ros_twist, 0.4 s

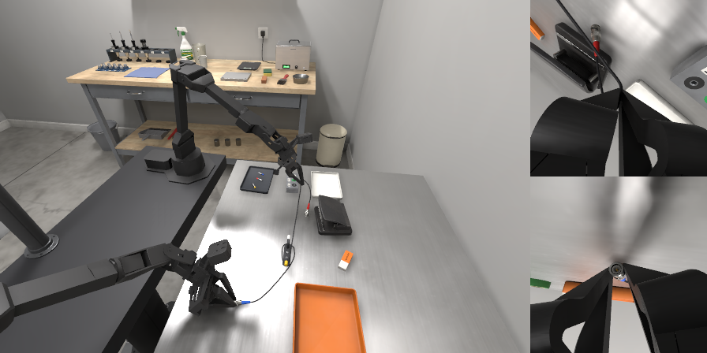R 433 -42 867, 72 -1 -70, -28 92 -29, 13. L 553 363 935, 62 -14 -77, -29 87 -39, 1. Camera 576 -293 1478, -18 76 -63, 98 22 -1

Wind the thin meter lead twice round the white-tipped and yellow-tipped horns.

right_twist: {linear: {x: 0.000, y: 0.000, z: 0.000}, angular: {x: 0.00, y: 0.00, z: 0.00}}
right_gripper: {position: 0.003}
left_twist: {linear: {x: -0.009, y: 0.013, z: -0.050}, angular: {x: -0.09, y: 0.13, z: 0.17}}
left_gripper: {position: 0.000}
